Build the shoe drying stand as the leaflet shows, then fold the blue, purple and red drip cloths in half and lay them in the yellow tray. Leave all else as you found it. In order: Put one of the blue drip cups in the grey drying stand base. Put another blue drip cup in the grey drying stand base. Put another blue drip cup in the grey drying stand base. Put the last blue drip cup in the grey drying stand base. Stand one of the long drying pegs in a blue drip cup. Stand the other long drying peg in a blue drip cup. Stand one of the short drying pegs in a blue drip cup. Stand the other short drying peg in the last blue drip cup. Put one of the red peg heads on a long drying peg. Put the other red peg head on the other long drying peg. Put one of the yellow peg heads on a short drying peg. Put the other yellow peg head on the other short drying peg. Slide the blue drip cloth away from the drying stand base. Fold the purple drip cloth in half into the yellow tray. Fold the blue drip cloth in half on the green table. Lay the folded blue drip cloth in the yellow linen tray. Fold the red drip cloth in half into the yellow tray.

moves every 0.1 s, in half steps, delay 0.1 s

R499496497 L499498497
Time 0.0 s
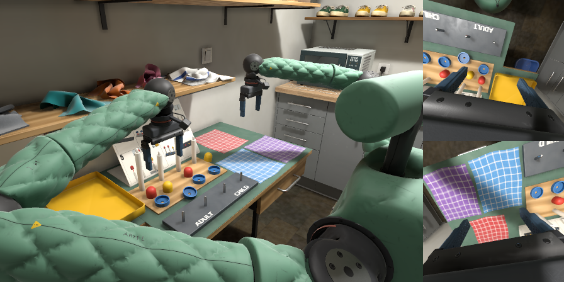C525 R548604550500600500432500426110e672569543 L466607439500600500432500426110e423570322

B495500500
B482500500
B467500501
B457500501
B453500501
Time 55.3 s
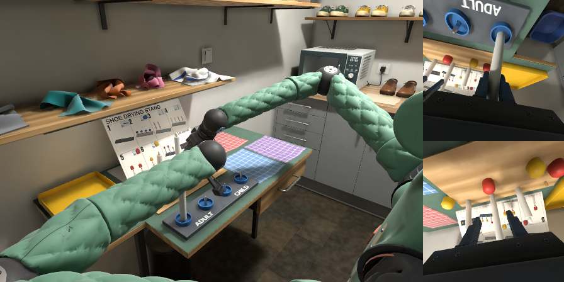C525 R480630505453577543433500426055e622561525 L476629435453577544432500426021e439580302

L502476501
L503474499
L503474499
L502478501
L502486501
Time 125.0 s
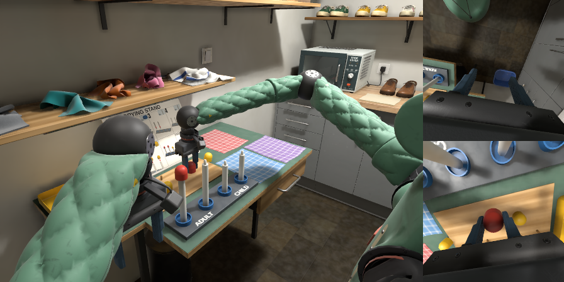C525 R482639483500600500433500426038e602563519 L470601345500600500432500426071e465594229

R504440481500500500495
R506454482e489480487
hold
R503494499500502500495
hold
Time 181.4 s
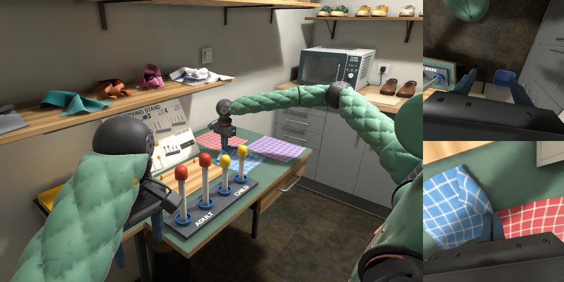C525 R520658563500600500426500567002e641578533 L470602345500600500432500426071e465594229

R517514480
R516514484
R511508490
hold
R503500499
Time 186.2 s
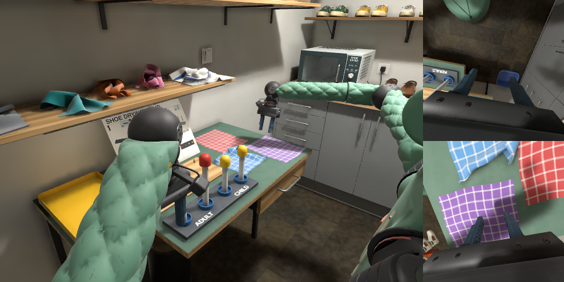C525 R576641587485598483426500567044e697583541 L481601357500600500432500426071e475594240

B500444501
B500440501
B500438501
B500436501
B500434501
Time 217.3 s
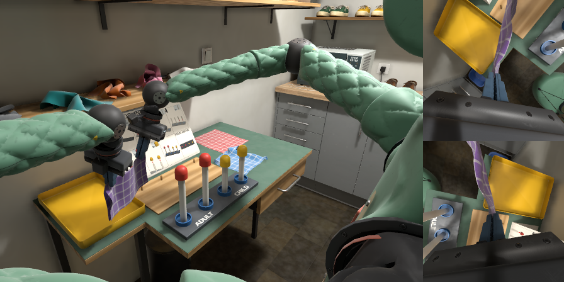C525 R443609451468594486408472527003e580532493 L432609413480594529592528473003e402539278

hold
hold
hold
R502498501 L502498501
hold
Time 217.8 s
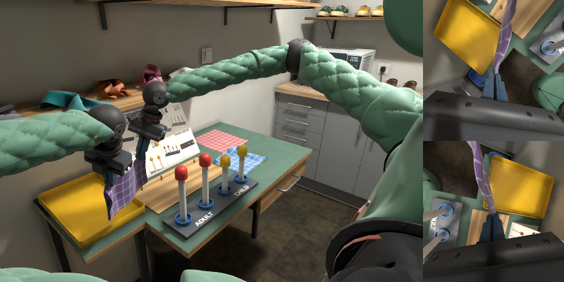C525 R443609451468594486408472527003e580533493 L432609413480594529592528473003e402539278

hold
R503496499 L503496499
hold
hold
R497504498501502503500 L493504500501502503500
R489512498503506507500 L480512502503506507500
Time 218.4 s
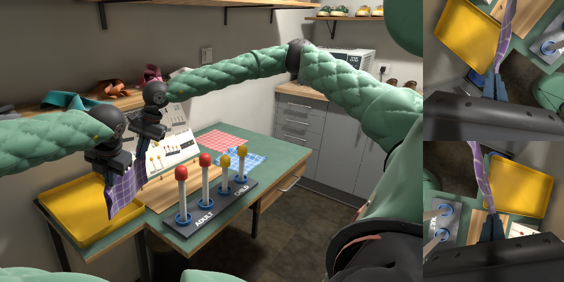C525 R443609451468594486408472527003e580533493 L432609413480594529592528473003e402539278

R479524499504512512500e477510496 L466524503504512512500
R472532500506516517500 L451532503507516516500
R471536499508516519500 L446536505508516519500e496522491
R472534497509516517500 L446536505508516519500
R473530498509518517500 L448530509507520516500
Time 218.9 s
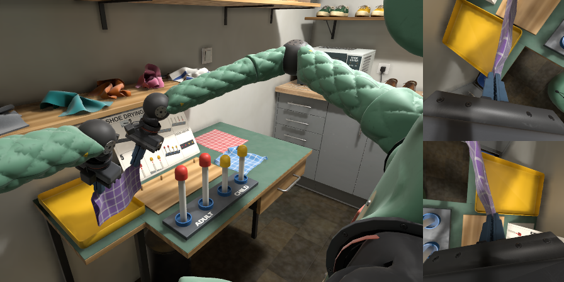C525 R437616452458590493414462534003e577534492 L422616414475590535586537466003e402543275

R475522499507520516500 L452522511508520514500
R479516499506522513500 L455514513508520514500
R482510499507522511500 L456510515507522511500
R484508500507524511500 L456508518507524511500
R486508501507522511500e464516490 L459508517507522511500e500514504
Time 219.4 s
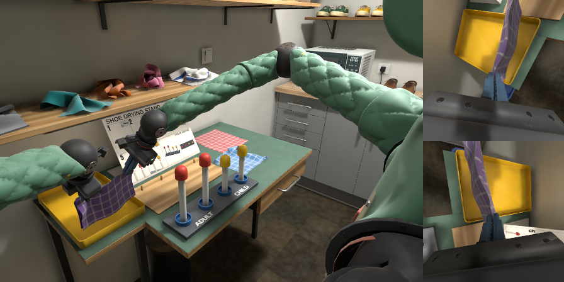C525 R429623451445583510429448547003e571536490 L407623418470583547571552453003e401549270

R489506498507518509500 L470506515507516509500
R496502500504512505500 L478502510504512505500
R500500500502506504500 L491500504
L499496502501502503500
hold
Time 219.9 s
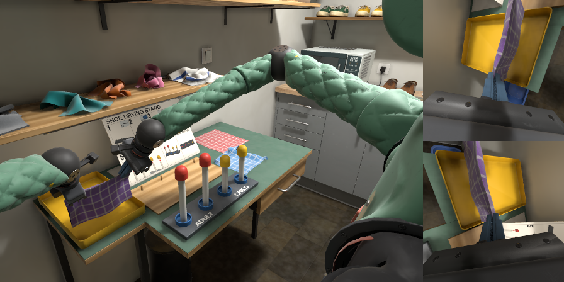C525 R426626451442579522440441554003e566538489 L399626421473579555560558446003e401551268

hold
hold
L503496499
hold
R502500501 L503500502
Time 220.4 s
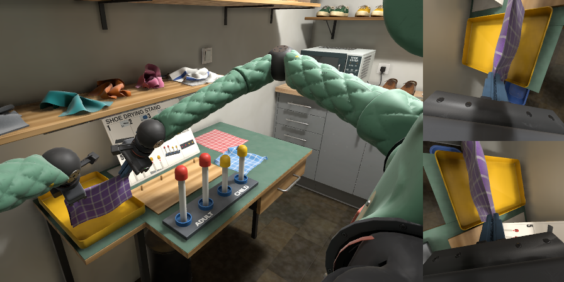C525 R426625451442579522440441554003e566538489 L399626421472579555560559446003e401551268

R502506501498500499500 L503504502499500497500
R501516503498500496500 L501514503
R498524503498500496500 L498522503497500498500
R497532505497500498500 L498532503495500497500
R496538507495502497500 L496538507496500495500
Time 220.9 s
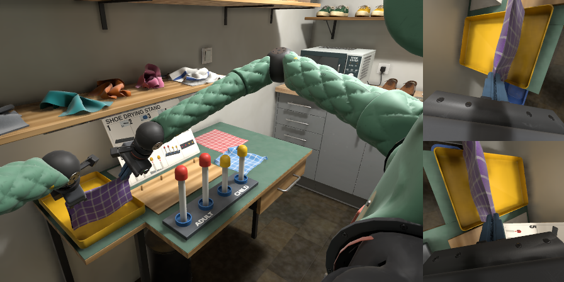C525 R425629452444580521439443555003e565540489 L398629422474580554561557445003e401552270

R491534511496500495500e472524492 L490536513496500495500e501516538
R484530516496500495500e469520489 L484528519496500495500e498510543
R480526521496500495500 L480524518496500495500e499514544
R480526521496500495500 L479526520496500495500e500518547
R478524522496500495500 L480526521496500495500
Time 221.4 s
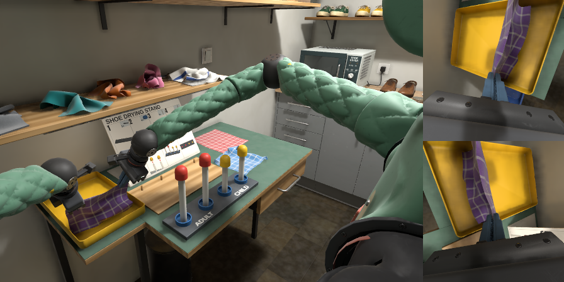C525 R421639456447583517437448557003e560545488 L394639425478583551564552443003e401555276

R480526521496500495500 L480526521497500498500
R480524521495500497500 L479524523497500498500
R479524520497500498500 L479524523496500495500
R477522523498500496500 L478520522496500495500
R477522523498500496500 L477520523497500498500
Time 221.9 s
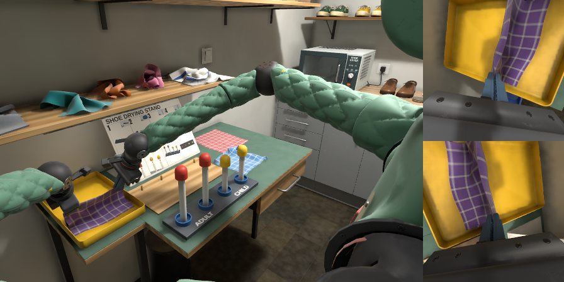C525 R414647462451586514434453559003e555550486 L387647432481586547566547441003e401558285

R477520523497500498500e465534484 L475520522497500498500
R477520523495500497500e466530482 L475520522498500496500
R476520525496500495500e463538480 L476518525498500496500
R476520525498500496500 L476520525495500497500
R476516525498500496500 L476516525495500497500
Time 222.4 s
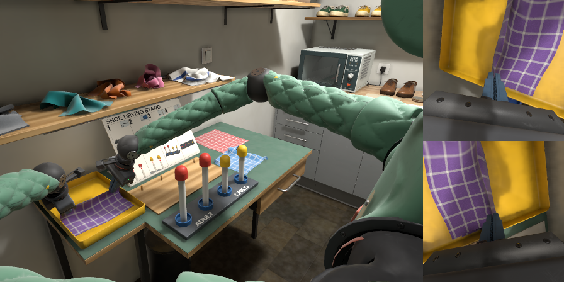C525 R407654468455589510432458561003e548556483 L380654438485588545567542439003e402563294

R475514527496502495500 L474514524496500495500
R473512526495502497500 L475512527498500496500
R474510524497500498500 L475510527498500496500
R479510523498500496500 L478508522495500497500
R482504517498500496500 L481506516497500498500
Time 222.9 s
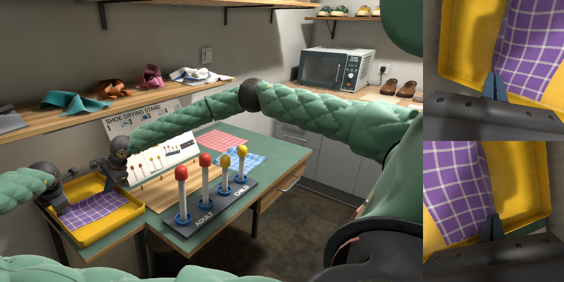C525 R400658475458590508431463563003e542564479 L373658445488590541569537438003e404568304

R488502512 L489502514498500499500
R495502509 L493500508
hold
R502496501
hold
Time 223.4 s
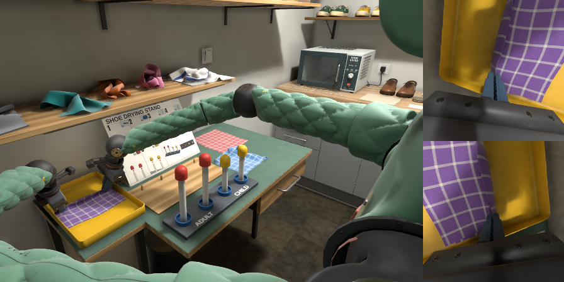C525 R396660479460591506430465563003e538567476 L368660449490591539570535437003e405570309

hold
R497496505500500500515 L497496505500500500515
R493494508 L495494509
R497494505 L497494505
hold
hold
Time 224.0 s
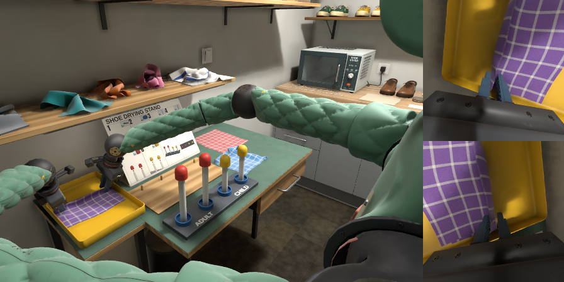C525 R394660480460592506430466563018e537567476 L367660450490591539570534437018e405571310

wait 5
L504494500
hold
hold
hold
R500498500 L502496501
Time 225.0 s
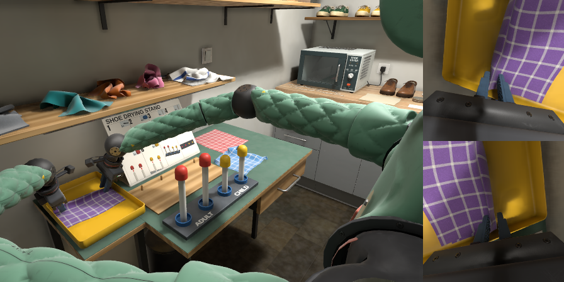C525 R394660480460592506430466563018e537567476 L367660450490591539570535437018e405570310

R499498502500500500503 L501496503500500500503
R497498505500500500503 L497496505
R496498507 L493498508502500501504
R492498509501500503500 L491498511
R490498513502500504505 L489496510501500503504
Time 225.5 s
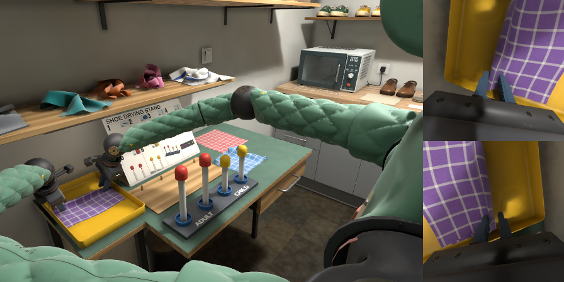C525 R393660481460591506430466563021e536568475 L365660451490591540569535437022e406571312

R496490507507500509500 L497486505507500509500e505506519
R504484498512500514504 L504478498512500514504
R510474495516500516500 L509470493515498518500
R513470489516500516500e507480504 L513470489515498518500
R528476477510500511500e509480508 L529478475510500511500
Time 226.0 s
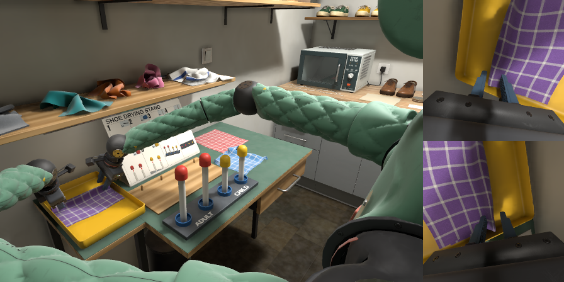C525 R392656482451586514435453559030e539564477 L365656452480586548565548441030e405567308

R542484465504500505500 L542484465
R549490457 L550490460
R552490456 L552490456
R551490458 L549488457
R550488455e512494507 L551488458
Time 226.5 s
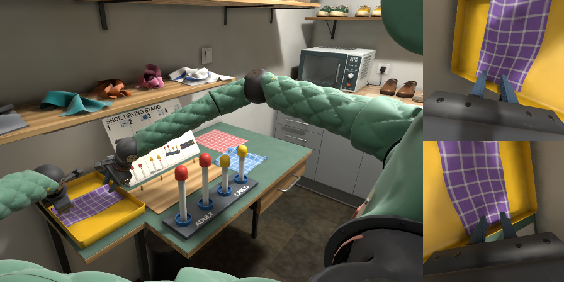C525 R403653472447583517437448557030e547556482 L376653441478583550564552443030e402563296

R549488457e515492507 L551490458e495498478
R551490458e514500508 L549490457e500496477
R550486460e515500509 L549486457e501498475
R545480460e513494505 L547480461e496498476
R541468466e511488504 L541468466e498494480
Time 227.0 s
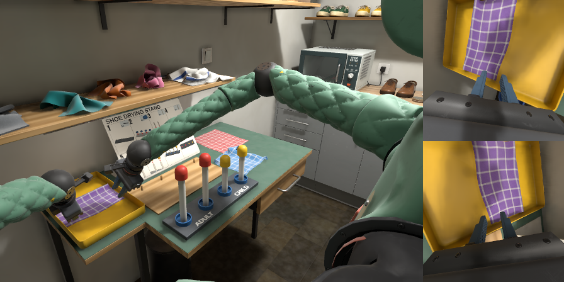C525 R415650461447583517437448557030e555551486 L388650431478583550564552443030e401559283

R537456469500500500500e513482505 L537454469500500500500e502486478
R534450471e512478503 L535450472501500503500e500484481
R533450473500500500500e512478503 L533450473e501484482
R531448476500498500500e512478503 L533450476500498500500e502484485
R528452480500494500500e514480504 L535450477500496500500e503484488
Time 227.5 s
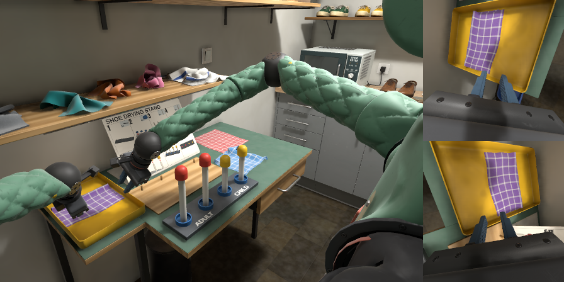C525 R425639453447583518437447557030e561543488 L398639422476583551563553443030e401554274

R524454491498486499500e519478504 L540452480498488496500e502484501
R519456500498480496500 L544456485496480495500e501486514
R516458505496478495500 L544460489496478495500e500486519
R516462505496478495500 L539464489496478495500e500486519
R513470505498482496500 L534468490498482496500e501488522
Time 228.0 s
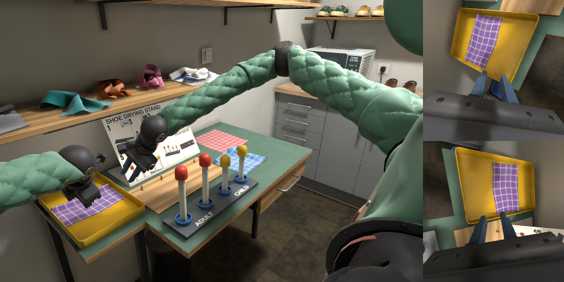C525 R431627451447585508427450547030e569534490 L409627417472585545573549453030e401548271

R510472503498486496500 L528472491498486496500
R509482501498490496500 L520482494497490498500
R506488501 L511488497498494499500
R504494500500498500500
R503496499 L503496499
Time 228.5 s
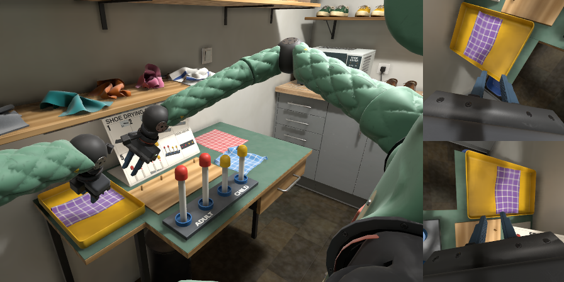C525 R432622451449586501422453541030e573532490 L414622415470586541579547460030e402545273

hold
hold
R510490499499496497500 L513490498499496497500
R516482500497492493503 L525480497497492493503
R527468502494488487500 L545468495496488488500
R537458501492484481504 L561458492494484483504
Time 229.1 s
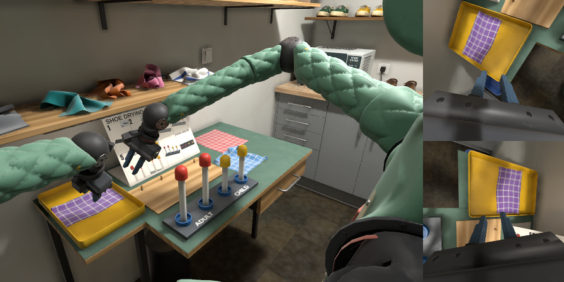C525 R433621451450587500420454539030e575531491 L415621415470587540580545461030e402544274

R541450501491480480500 L567452489491480480500
R544450501491482480500 L567450489491482480500e505474531
R552448494492494481500 L560446489491494480500
R559444484494506483500e515476498 L548442489492508481500
R563440477494514483500e519466495 L543440486493514484500
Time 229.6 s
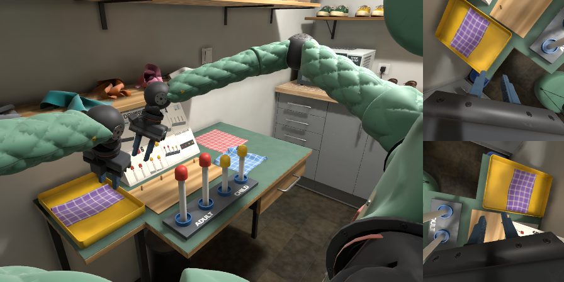C525 R443609452466593487409471529034e582528492 L431609412480593530591529471034e403537277

R564440475494518483500e522464495 L540440484493518484500
R564442475493518484500 L539442486493518484500
R563446477493520484500 L537446489493520484500
R561464480494524487500 L532464498494524487500
R558482481493528489500 L525480501493526489500
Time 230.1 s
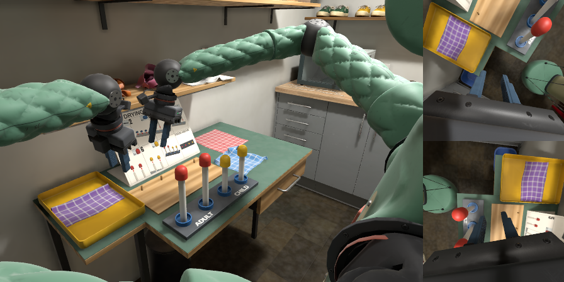C525 R461593445479597485412488545034e592517491 L443593408500597525588511455034e404533275

R555490482493528489500e522488499 L521490503493528491500
R552488480495526490500e520486498 L521490503493526491500
R538488483497518493500e512494500 L516492500495520492500
R527494490496512495500e504500500 L512492500498512496500
R513496494e495504501 L505494499499506497500
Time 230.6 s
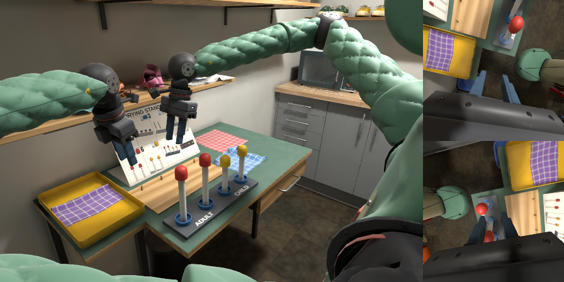C525 R474590441484597484423498564034e601512491 L448590409513598518577502436034e403534279

R504496498500502500500e487508502
hold
hold
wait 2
L502498497
hold
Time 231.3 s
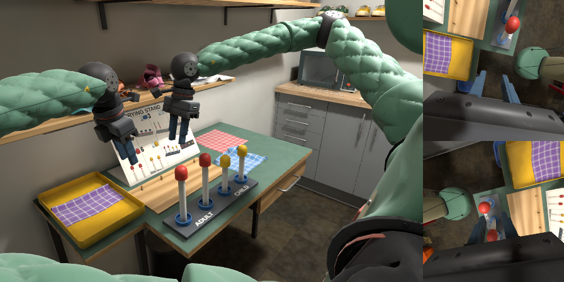C525 R476589440485597483426500567034e602512491 L449589409515597517574500433034e403534279

hold
hold
B500499500
B500495500
B500489500
B500483500
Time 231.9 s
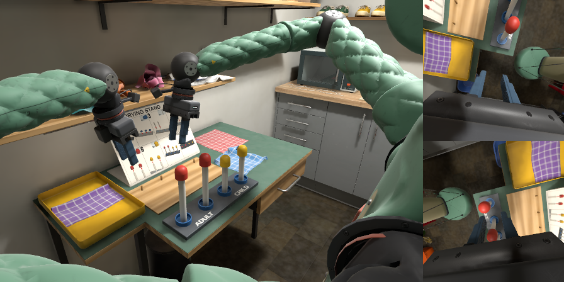C525 R476589440485597483426500567034e603512491 L449589409515597517574500433034e404535280

R507498504500500500500 B500477500
B500471500
B500467500
B499462500
B499457500
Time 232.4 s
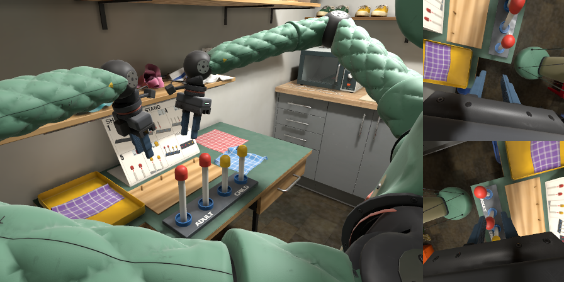C525 R486589451485597484426500567034e612512502 L459589420515597517574500433034e413534290

B500453500
B500448500
B499446500
B499442499
B500441499
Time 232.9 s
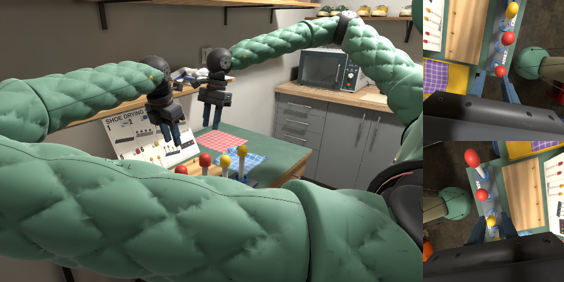C525 R504589470485597484426500567034e630512521 L476589439515597517574500433034e431535310

B500438500
B499437500
B499436500
B500437500
B500437499
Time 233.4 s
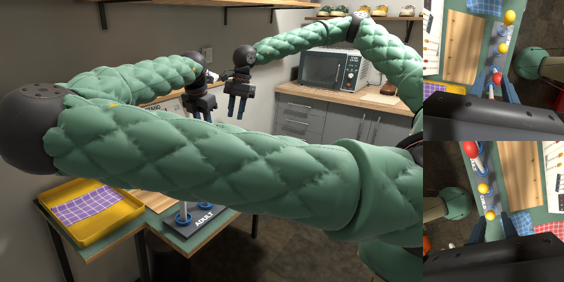C525 R527589496485597484426500567034e653512546 L500589465515597517574500433034e454535335

B499437500
B499440500
B500440500
B500444500
B499446500
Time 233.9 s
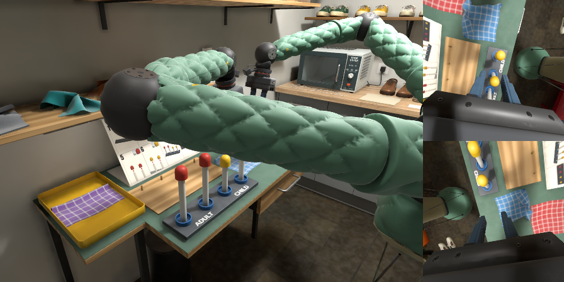C525 R548589519485597483426500567034e675512572 L521589488515597517574500433034e477534360

B499450500
B500454499
B500458500
B500464500
B500469500
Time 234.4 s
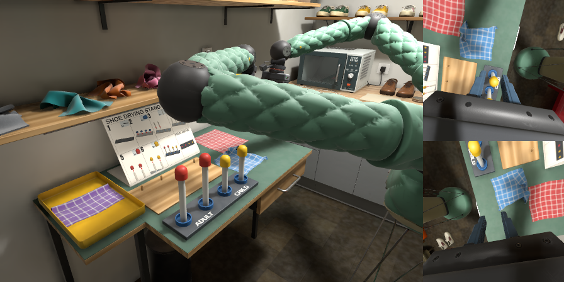C525 R568589541485597483426500567034e694512591 L541589510515597517574500433034e495535380

B499473500
B499479500
B500485500
B500491500
hold
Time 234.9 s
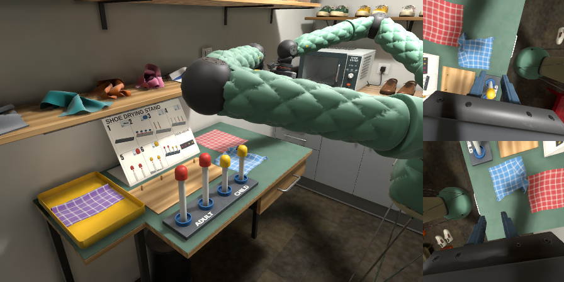C525 R577589551485597483426500567034e703512601 L550589520515597517574500433034e504535390

hold
hold
hold
hold
L504498500
